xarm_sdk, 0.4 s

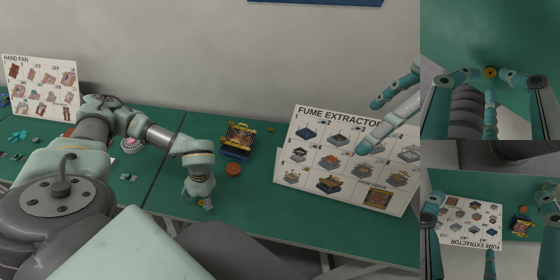R 448 -56 433, 0 0 -100, 0 100 0, 142, tips 0 -82 147, 71 41 147, -71 41 147. L 307 259 44, 0 0 -100, 99 13 0, 34, tips 0 25 147, 22 -13 146, -21 -12 147. Base. Head 38 46. Camera 89 51 645, 54 43 -72, 62 -79 0
right.set_servo_cartesian([448.3, -55.9, 432.7, 180.0, -0.1, 179.8])
right.set_gripper_position(850)
right.move_thumb(0.0, -81.8, 146.7)
right.move_index(70.7, 40.8, 146.7)
right.move_middle(-70.7, 40.8, 146.7)
left.set_servo_cartesian([307.0, 258.7, 44.0, 180.0, 0.1, 97.2])
left.set_gripper_position(201)
left.move_thumb(0.0, 24.6, 147.0)
left.move_index(21.6, -12.9, 146.2)
left.move_middle(-21.4, -12.3, 146.9)
base.move(0.0, 0.0, 0.0)
head.move(38.0, 46.1)

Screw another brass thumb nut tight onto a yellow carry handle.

right.set_servo_cartesian([448.4, -55.8, 432.6, 180.0, -0.2, 179.8])
left.set_servo_cartesian([306.9, 258.5, 20.7, 179.8, 0.1, 97.2])
left.move_index(21.0, -13.0, 146.1)
left.move_middle(-21.5, -11.9, 146.5)
base.move(0.1, -0.1, 0.0)
